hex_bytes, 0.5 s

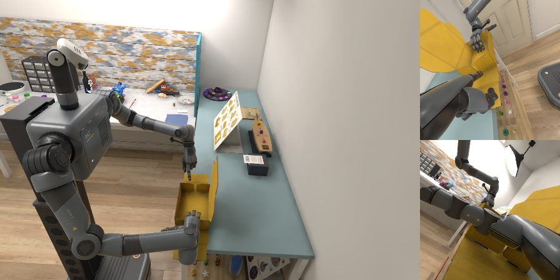R -26 982 736, 2 82 58, 10 -57 81, 67, tips 123 1 31, 27 84 125, 6 85 125, -16 84 121. L -65 946 1087, -5 99 11, -35 -12 93, 5, tips 39 -71 103, 34 -145 94, 6 -40 65, -13 -38 59. Base. Camera 1838, 4 56 83, 100 -7 0

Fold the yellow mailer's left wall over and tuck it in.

800800800800800800519800800800800800800800800800800800800A4BB44991AD7801487F7F80080080080382F836800800800800800800800800800
